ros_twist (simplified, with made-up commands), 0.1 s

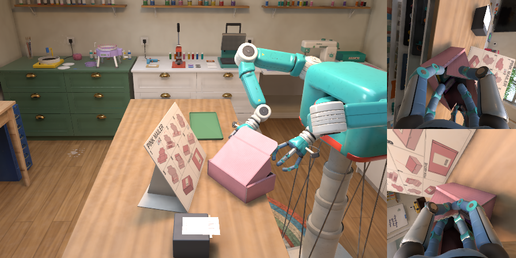R 485 -113 98, 76 28 -59, -63 56 -54, 0, tips 0 -7 122, 10 0 121, 0 6 123, -7 0 122. L 371 97 131, 77 8 -63, 38 74 55, 40, tips 0 27 123, 27 0 123, 0 -27 123, -26 0 123. Base. Camera 965 1015 773, -24 -87 -43, -97 26 1

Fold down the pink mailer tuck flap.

right_twist: {linear: {x: 0.000, y: 0.000, z: 0.000}, angular: {x: 0.00, y: 0.00, z: 0.00}}
right_gripper: {position: 0.000}
right_thumb: {thumb_x: 0.000, thumb_y: 0.000, thumb_z: 0.000}
right_index: {index_x: 0.000, index_y: 0.000, index_z: 0.000}
right_middle: {middle_x: 0.000, middle_y: 0.000, middle_z: 0.000}
right_ring: {ring_x: 0.000, ring_y: 0.000, ring_z: 0.000}
left_twist: {linear: {x: -0.011, y: 0.048, z: 0.015}, angular: {x: 0.00, y: 0.18, z: -0.19}}
left_gripper: {position: 0.041}
left_thumb: {thumb_x: 0.000, thumb_y: 0.000, thumb_z: 0.000}
left_index: {index_x: 0.000, index_y: 0.000, index_z: 0.000}
left_middle: {middle_x: 0.000, middle_y: 0.000, middle_z: 0.000}
left_ring: {ring_x: 0.000, ring_y: 0.000, ring_z: 0.000}
cmd_vel: {linear: {x: 0.000, y: 0.000}, angular: {z: 0.00}}
